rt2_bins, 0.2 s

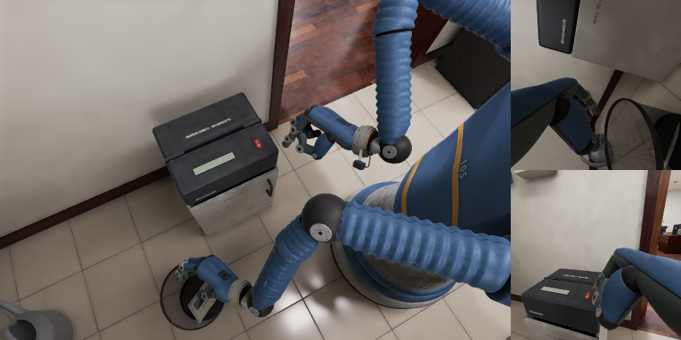R 604 -3 732, 60 24 -76, 66 -69 30, 0, tips 37 70 129, 32 77 198, 10 70 120, -18 65 107. L 789 478 382, 53 42 -73, -75 64 -17, 57, tips 27 -34 197, 37 -117 199, 7 -117 199, -22 -121 194. Camera 566 483 1593, 12 -39 -92, -95 -31 1

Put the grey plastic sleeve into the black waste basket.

0 128 128 128 128 128 128 255 128 128 128 128 128 128 128 128 128 128 128 128 128 128 154 128 128 128 156 128 130 129 128 128 128 128 128 128 128 129 128
